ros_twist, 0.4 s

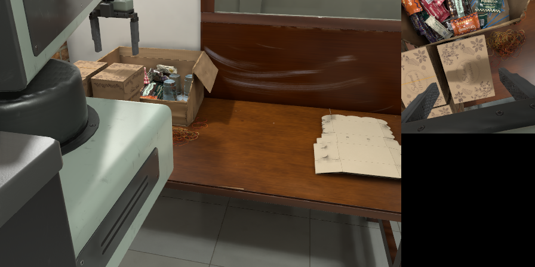R 836 266 276, 0 0 -100, -4 -100 0, 110. Camera -237 -256 592, 86 21 -46, 24 -97 0

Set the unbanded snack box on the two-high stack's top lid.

twist: {linear: {x: 0.001, y: 0.000, z: -0.003}, angular: {x: 0.00, y: 0.00, z: 0.00}}
gripper: {position: 0.110}
